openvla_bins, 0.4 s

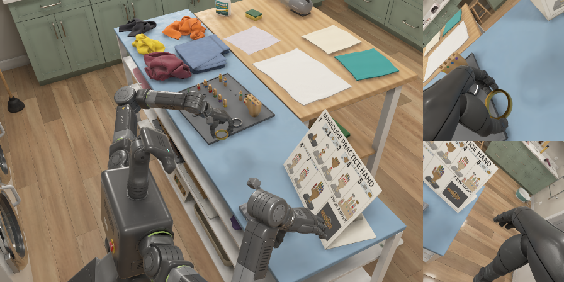R 226 254 1142, 5 73 68, 92 -31 26, 96, tips 15 -12 123, 21 106 124, 4 106 125, -13 107 122, -28 104 102. L 44 -34 1821, 6 73 68, -90 33 -28, 53, tips 15 -11 124, 24 -79 125, 6 -79 125, -10 -42 58, -22 -41 53. Base. Camera 1296, -5 -73 -68

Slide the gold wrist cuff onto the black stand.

128 128 128 128 128 128 255 128 128 128 128 128 128 128 128 128 128 128 128 128 128 128 153 166 69 128 128 128 101 128 128 128 128 128 128 128 128 128 128 128 128 128 128 128 128 128 128
